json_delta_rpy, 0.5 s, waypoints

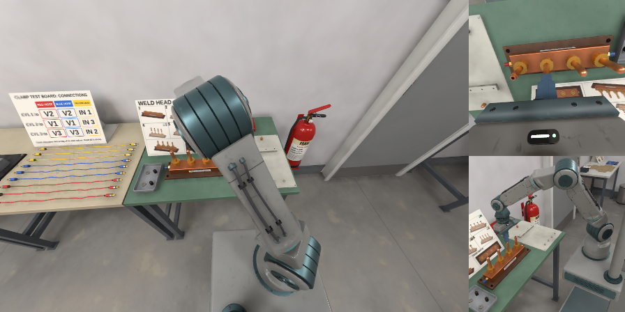R 498 266 159, 1 0 -100, -2 100 0, 0. Base. Head -2 50. Camera -1 146 678, 65 -3 -76, -4 -100 0

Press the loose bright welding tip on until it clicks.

{"arm": {"position": {"x": -0.2, "y": 1.1, "z": 4.9}, "rotation": {"roll": -0.5, "pitch": 0.5, "yaw": 0.0}, "grip": 0.27}, "base": {"forward": 0.0, "left": 0.1, "turn_left": 0.0}, "head": {"pan": 0.1, "tilt": 0.0}}
